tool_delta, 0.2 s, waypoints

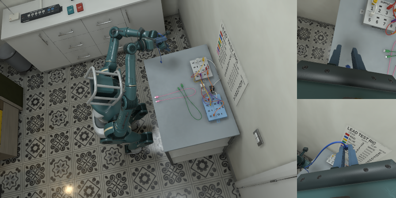R -92 1102 840, 83 32 45, 55 -53 -64, 11. L -89 1524 1070, 43 90 8, 20 0 -98, 29. Base. Camera 1699, -15 91 39, 99 16 0

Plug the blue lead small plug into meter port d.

R500500500500500500489 L500500500 B500500500
